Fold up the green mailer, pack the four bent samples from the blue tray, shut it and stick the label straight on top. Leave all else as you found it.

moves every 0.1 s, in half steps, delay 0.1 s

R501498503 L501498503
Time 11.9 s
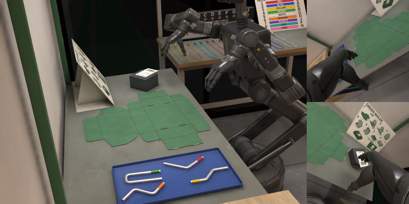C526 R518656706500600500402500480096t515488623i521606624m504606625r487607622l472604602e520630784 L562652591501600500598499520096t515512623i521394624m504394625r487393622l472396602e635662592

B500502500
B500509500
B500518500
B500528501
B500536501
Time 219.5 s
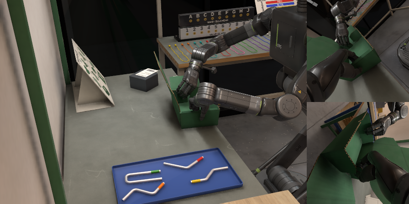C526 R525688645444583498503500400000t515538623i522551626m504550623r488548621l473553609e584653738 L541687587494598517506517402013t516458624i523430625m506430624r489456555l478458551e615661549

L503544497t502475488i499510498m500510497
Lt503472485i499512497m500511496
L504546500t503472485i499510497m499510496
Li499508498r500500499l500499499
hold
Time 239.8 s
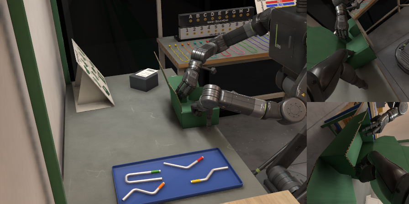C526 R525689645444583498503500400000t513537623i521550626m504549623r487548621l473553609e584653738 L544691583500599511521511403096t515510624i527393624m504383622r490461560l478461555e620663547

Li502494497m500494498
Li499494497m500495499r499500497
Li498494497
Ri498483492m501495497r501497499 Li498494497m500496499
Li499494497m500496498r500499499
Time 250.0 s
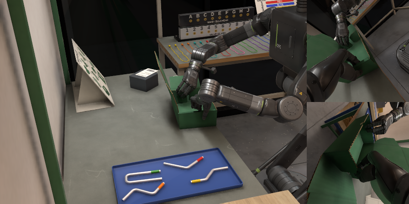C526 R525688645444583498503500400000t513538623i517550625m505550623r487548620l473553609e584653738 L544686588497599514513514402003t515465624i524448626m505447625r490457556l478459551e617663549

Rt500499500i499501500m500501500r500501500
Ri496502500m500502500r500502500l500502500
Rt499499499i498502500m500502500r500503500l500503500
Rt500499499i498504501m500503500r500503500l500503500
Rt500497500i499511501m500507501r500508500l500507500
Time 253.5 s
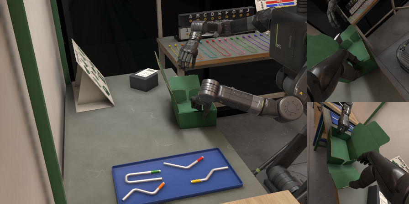C526 R536661676485597483452478415076t515501624i521592626m504592625r487593621l472593608e601636764 L544686589497599514513514402003t515465624i524448626m505446625r490457556l478459551e617663549

R503502528495508498500
hold
Rl499503499
hold
R498500499 L504532500
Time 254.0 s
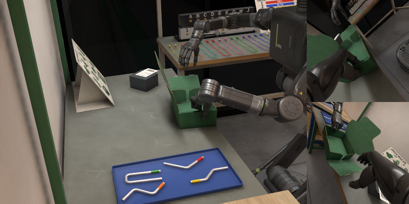C526 R538662685485596478444474422076t515501624i521592626m504592625r487593621l473591608e610629771 L544686589497599514513514402003t515465624i524448626m505446625r490457556l478459551e617663549

hold
Rt500498500i501502500m500501500r500498500
Rt500494500i501506500m501505500r500483497l501493502
Rt500490499i502511499m501509500r501456480l504466499
Rt500489499i502510499m502512500r502454460l507447478
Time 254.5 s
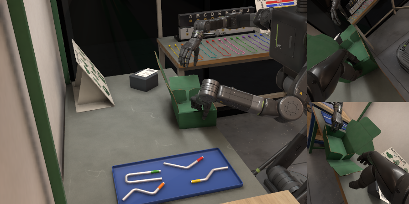C526 R538662685485597479444474422081t515499624i522595626m504594625r487587621l473591608e610629771 L544686589496599514513514402003t515465624i524448626m505446625r490457556l478459551e617663549

Ri502506499m502509500r502470452l505457455
Rr502490467l501484457
Rl499500475
Rr501500496l500501493
R498504499500502500500t500507502i500497501m500498500r500500498l501501496
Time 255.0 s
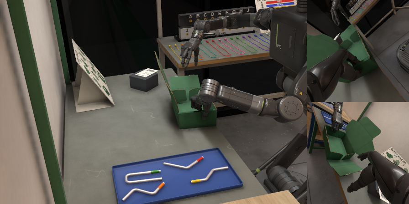C526 R538662685485597479444474422096t515488623i524606624m507606626r490540568l478539563e610629771 L544686589496599514513514402003t515465624i524448626m505446625r490457556l478459551e617663549

R497524516496504505500t500510502i500492501m500492500
R497550536490506508500t500508501i500489501m500489500
R497564549487506509500t500504500i500496500m500489500
R499568550486508511500t500503500i500497500m500496500
R498570539489508510500t500504500i500497500m500497500
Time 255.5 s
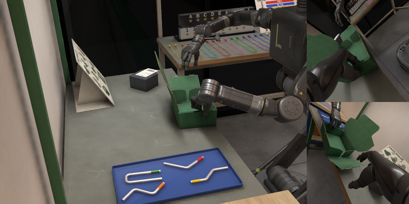C526 R538669690480594474443467425083t515497625i524595626m507595626r490540566l479540559e616624775 L544686589496599514513514402003t515465624i524448626m505446625r490457556l478459551e617663549

R497570521491506509500i500498500
R498552490492502507500t500511501i500495501m500493500r500501498l500500498
R501532465493496506500t500500499i500501500m500499500r500501500l500499500
R498504451490488508500t500507500i500496500m500497500r500500499l500500499e492544490
R495482449486482511500t500495499i500501499m500503500r500500501l500500501e495552487
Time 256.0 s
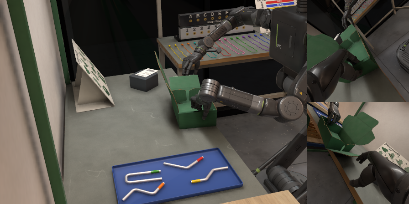C526 R538683693472590466443456430070t515506625i524591626m507589626r490541565l479539558e618626775 L544686589496599514513514402003t515465624i524448626m505446625r490457556l478459551e617663549

R493468448484474510500t500496500e495560482
R492464446485468509500r500500501e487570474
R489462442489462506500e470568464
R487464437492460503500e454560457
R488470435497460501500
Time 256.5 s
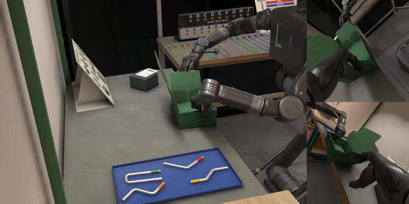C526 R537676680475583450463444425076t515501625i524592625m507592626r490541566l478539559e615640770 L544686589496599514513514402003t515465624i524448626m505446625r490457556l478459551e617663549

R488478435500460500500
R486486439500460500500
R485494441500460500500i500501500
R489500442503468499500
R494502440505478498500
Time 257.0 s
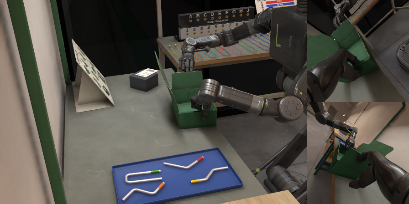C526 R535671665493582443491443418076t515501625i524592625m507592626r490540566l478539559e600651756 L544686589496599514513514402003t515465624i524448626m505446625r490457556l478459551e617663549

R501502441509490500500
R503506440512496499500
R505514441515500500500i501503500
R504520443520500500500i501504500
R501516463i501504500
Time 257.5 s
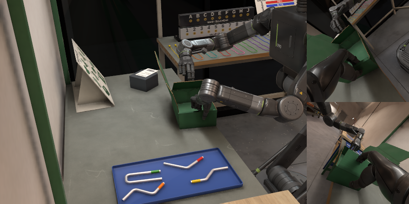C526 R535673651500586449499449414075t515501625i523590626m507592626r490540566l478539559e590653746 L544686589496599514513514402003t515465624i524448626m505446625r490457556l478459551e617663549

R499508482i500503500
R499502497502502501500i500500499
R498502499i500499500m500502500
Ri500499500
hold
